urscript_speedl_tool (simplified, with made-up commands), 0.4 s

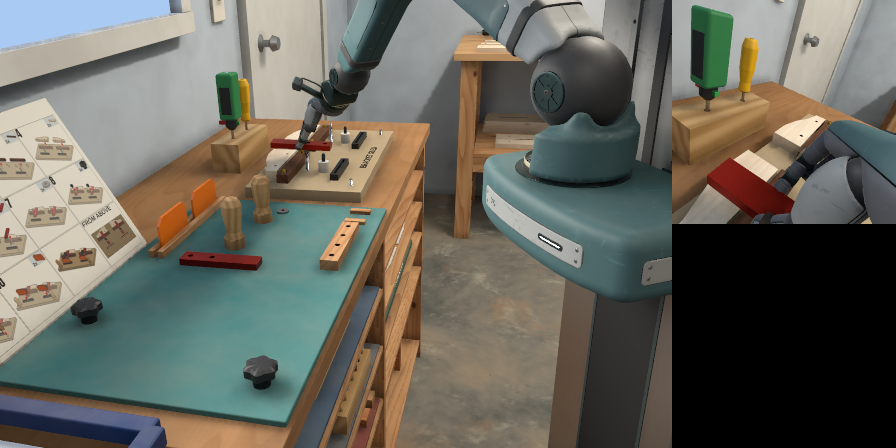R -88 391 1400, -46 88 9, 0 -10 100, 15, tips 18 24 124, 15 63 125, 7 45 62. Base. Camera 1284, -1 39 92, 100 3 0

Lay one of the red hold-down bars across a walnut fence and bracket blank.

speedl(in_tool([-0.001, 0.001, 0.007, 0.01, -0.01, 0.02]), a=5)
rq_move(254)
set_thumb([-0.005, 0.000, 0.000])
set_index([-0.001, -0.003, 0.000])
set_middle([0.000, 0.000, 0.000])
set_base([0.000, 0.000, 0.000])
